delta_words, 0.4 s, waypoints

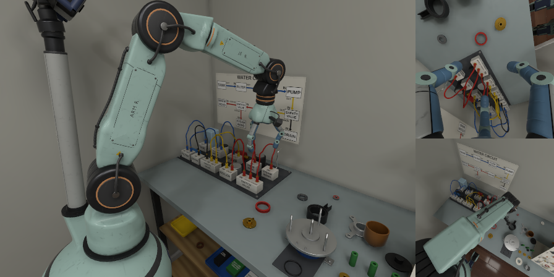R 170 317 715, -5 100 8, -97 -7 25, 88, tips 0 -52 147, 45 26 147, -45 26 147. Base. Camera 590, -2 38 93, 100 5 0

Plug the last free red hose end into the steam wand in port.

R left 75 up 22 near 68 tipnear 4 ccw 14 tipright 3 open 1t500500501i500500500m500500500
